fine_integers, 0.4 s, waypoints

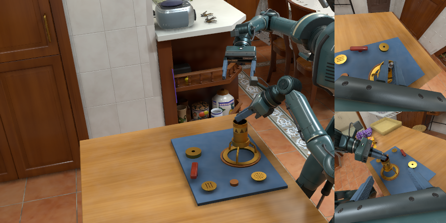R 379 -162 1077, 39 73 -56, 88 -47 0, 90. L 430 -3 993, 63 -46 -62, -59 -81 -1, 11. Base. Camera 882 1277 1705, -14 -88 -45, -98 20 -9
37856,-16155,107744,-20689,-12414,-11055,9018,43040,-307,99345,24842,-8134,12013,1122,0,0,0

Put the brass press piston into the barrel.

37871,-16160,107721,-20690,-12410,-11049,9018,43034,-287,99253,24750,-8113,11958,2241,-62,3,-3
